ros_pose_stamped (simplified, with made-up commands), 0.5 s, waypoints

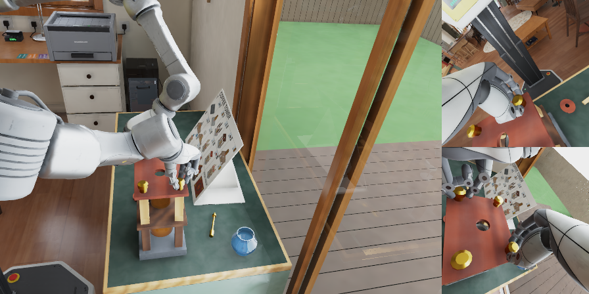R 606 -179 285, 0 0 -100, 67 75 0, 18, tips 16 33 134, 26 67 135, 7 67 135, -11 47 60. L 511 -35 285, 0 0 -100, 100 -1 0, 18, tips 16 -33 133, 26 -68 135, 6 -66 135, -11 -47 60. Base. Camera 518 -844 866, 23 79 -57, 97 -21 9
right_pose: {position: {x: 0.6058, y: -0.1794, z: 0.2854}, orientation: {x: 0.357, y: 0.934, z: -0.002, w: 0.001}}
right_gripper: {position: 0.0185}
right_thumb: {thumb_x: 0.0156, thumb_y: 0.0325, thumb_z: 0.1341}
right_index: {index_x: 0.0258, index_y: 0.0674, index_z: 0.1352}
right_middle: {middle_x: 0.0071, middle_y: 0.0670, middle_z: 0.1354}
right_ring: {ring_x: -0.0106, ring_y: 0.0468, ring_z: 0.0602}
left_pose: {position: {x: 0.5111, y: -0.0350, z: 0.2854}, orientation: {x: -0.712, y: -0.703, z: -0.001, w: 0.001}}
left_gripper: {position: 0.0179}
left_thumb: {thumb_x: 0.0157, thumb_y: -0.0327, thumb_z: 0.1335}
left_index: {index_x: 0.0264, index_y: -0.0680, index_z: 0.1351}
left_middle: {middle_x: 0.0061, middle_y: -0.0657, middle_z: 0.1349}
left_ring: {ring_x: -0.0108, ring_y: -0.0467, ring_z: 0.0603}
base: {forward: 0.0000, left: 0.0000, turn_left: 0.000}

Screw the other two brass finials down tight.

right_pose: {position: {x: 0.6060, y: -0.1805, z: 0.2844}, orientation: {x: 0.450, y: 0.893, z: 0.000, w: 0.003}}
right_gripper: {position: 0.0039}
right_thumb: {thumb_x: 0.0176, thumb_y: 0.0586, thumb_z: 0.1252}
right_index: {index_x: 0.0234, index_y: 0.0540, index_z: 0.1306}
right_middle: {middle_x: 0.0065, middle_y: 0.0535, middle_z: 0.1294}
left_pose: {position: {x: 0.5110, y: -0.0361, z: 0.2845}, orientation: {x: -0.776, y: -0.630, z: -0.002, w: 0.002}}
left_gripper: {position: 0.0032}
left_thumb: {thumb_x: 0.0157, thumb_y: -0.0557, thumb_z: 0.1255}
left_index: {index_x: 0.0240, index_y: -0.0552, index_z: 0.1310}
left_middle: {middle_x: 0.0060, middle_y: -0.0553, middle_z: 0.1307}
left_ring: {ring_x: -0.0108, ring_y: -0.0468, ring_z: 0.0603}
base: {forward: 0.0000, left: 0.0001, turn_left: 0.000}
